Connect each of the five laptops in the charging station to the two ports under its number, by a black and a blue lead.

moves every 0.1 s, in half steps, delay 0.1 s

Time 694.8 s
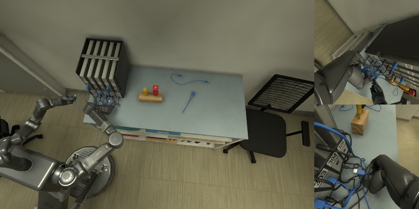C569 R402829370488587548596523482000t517536606i519551607m506545563r490542556l478542551e433782292 L347800377597517514522421443002t517466607i519444607m506454563r490457555l478458551e256826329

hold
R502496505500502496500
R503494515499502488500
R504494527499500486500
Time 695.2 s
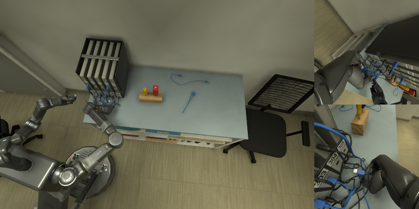C569 R402829371490587548596521481000t517536606i519551607m506545563r490542556l478542551e432782294 L347800377597517514522421443002t517466607i519444607m506454563r490457555l478458551e256827329

R506494535499500488500
R507494538
R506496535
R506498528
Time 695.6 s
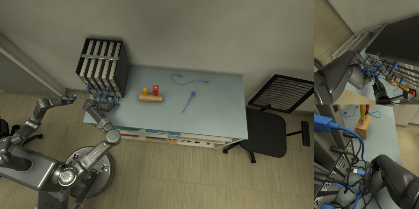C569 R404828379496588548597515481000t517536606i519551607m506545563r490542556l478542551e427781298 L346801377597517514522421443002t517466607i519444607m506454563r490457555l478458551e256827329

R507498522
R508496515
R511496508
R510498503
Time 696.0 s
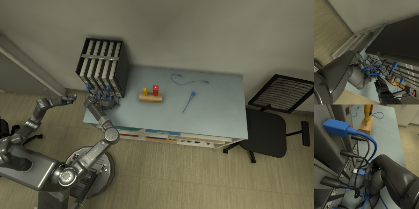C569 R405828382496588548597515481000t517536606i519551607m506545563r490542556l478542551e426781299 L346800377597517514522421443002t517466607i519444607m506454563r490457555l478458551e256827329

hold
R501498498
hold
hold
R500498500498500490500
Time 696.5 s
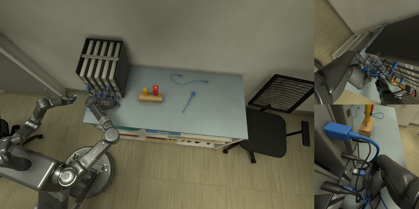C569 R406828383496588548597515481000t517536606i519551607m506545563r490542556l478542551e426781299 L346800377597517514522421443002t517466607i519444607m506454563r490457555l478458551e256827329

R504498502499500481500e484490517
R502498505499500481500
R502498505499502488500
R501496507
